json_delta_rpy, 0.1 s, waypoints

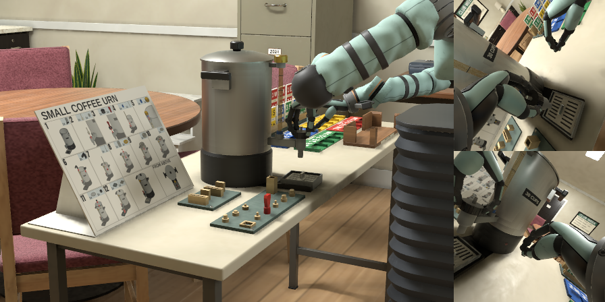R 451 -94 132, 38 38 -84, 86 18 48, 0, tips 11 37 105, 21 40 102, 2 41 103. L 429 41 146, 1 1 -100, -93 38 0, 29, tips 13 -19 104, 20 -61 105, 5 -61 105. Base. Camera -286 1744 548, 47 -85 -24, -88 -48 0

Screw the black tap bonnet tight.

{"right": {"position": {"x": 0.0, "y": 0.0, "z": 0.1}, "rotation": {"roll": 0.0, "pitch": 0.2, "yaw": 0.0}, "thumb": {"thumb_x": -0.1, "thumb_y": -1.4, "thumb_z": -0.3}, "index": {"index_x": 0.5, "index_y": -0.2, "index_z": -0.8}, "middle": {"middle_x": 0.5, "middle_y": -0.4, "middle_z": -0.4}}, "left": {"position": {"x": -2.0, "y": 0.9, "z": -0.4}, "rotation": {"roll": -0.4, "pitch": 0.8, "yaw": -39.4}, "grip": 0.19, "thumb": {"thumb_x": 1.5, "thumb_y": -14.0, "thumb_z": -3.6}, "index": {"index_x": -1.5, "index_y": 7.8, "index_z": -1.3}, "middle": {"middle_x": -0.6, "middle_y": 6.9, "middle_z": -2.1}}, "base": {"forward": 0.2, "left": 0.2, "turn_left": 0.1}}
